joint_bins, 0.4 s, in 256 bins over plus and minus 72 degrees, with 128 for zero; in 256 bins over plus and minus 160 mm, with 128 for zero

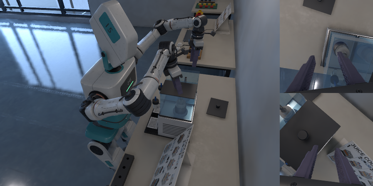R joints 120 13 -80 92 108 -94 51, 411 35 1153, 23 15 -96, 54 -84 0, 42. L joints 134 52 -111 84 117 -109 -129, 445 342 1143, -4 -2 -100, 34 -94 1, 56. Torso joints 339. Base. Camera 535 -789 1809, -30 71 -63, 94 34 -6

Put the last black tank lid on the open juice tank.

127 151 122 141 131 122 140 83 122 128 123 114 125 131 141 111 129 128 128 128
